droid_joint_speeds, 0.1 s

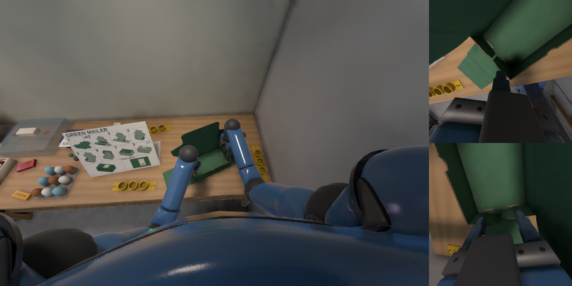R joints -6 15 87 7 -104 -99, 511 -141 89, -5 11 -99, 95 30 -2, 70. L joints -29 -1 114 -8 -109 -10, 403 70 130, 13 8 -99, -58 -80 -14, 0. Torso joints 753. Base. Camera 93 -10 868, 52 -8 -85, -15 -99 0

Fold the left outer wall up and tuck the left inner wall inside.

[0.00, 0.00, 0.00, 0.00, 0.00, 0.00, 0.25, 0.32, -0.15, 0.17, -0.15, -0.04, 0.26, 1.00, 0.000, 0.000, 0.000, 0.00]
